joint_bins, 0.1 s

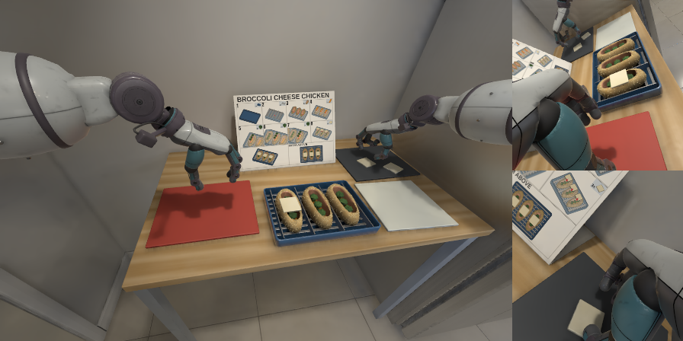R joints -38 118 47 72 121 -35 -22, 849 -576 922, 2 0 -100, 96 28 2, 36, tips 23 19 142, 23 97 143, 9 54 93. L joints 134 47 -101 115 103 -50 -8, 639 35 1029, -1 1 -100, -29 96 1, 67, tips 22 -14 153, 30 -101 155, 6 -102 155. Torso joints 404. Base. Camera 232 -12 1368, 78 -11 -61, -14 -99 0

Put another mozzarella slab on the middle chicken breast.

125 128 128 128 129 130 127 77 128 128 128 128 128 128 128 128 128 128 128 128 128 128 128 128 145 128 128 128 128 128 128 128 128 128 128 128 128 128
